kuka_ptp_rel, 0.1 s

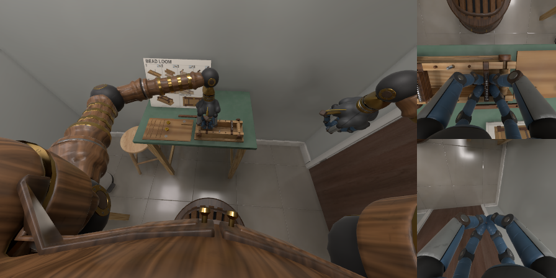R joints 89 80 -83 128 69 -94 76, 556 -510 218, 27 -15 -95, 72 -62 31, 5, tips 0 -13 178, 11 0 179, 0 12 178, -12 0 178. L joints 33 74 -92 103 82 -96 28, 600 75 75, -17 3 -99, -73 67 14, 18, tips 0 20 177, 18 -3 177, 3 -18 177, -19 2 177. Torso joints 303. Base. Camera 104 6 733, 52 6 -85, 12 -99 0

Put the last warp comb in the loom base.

R: GRIP(0.0)
L: GRIP(22.3)
L: SET_middle({middle_x 0.4, middle_y -1.4, middle_z 0.0})
L: SET_ring({ring_x -1.3, ring_y -0.6, ring_z 0.1})
